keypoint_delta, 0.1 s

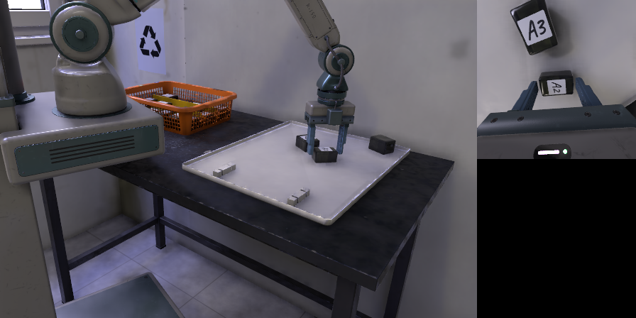R 230 343 911, 0 100 0, 99 0 12, 66. Base. Camera 379, 1 38 92, 100 -3 0

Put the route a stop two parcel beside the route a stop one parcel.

R500448501503500488498500511 B500500500
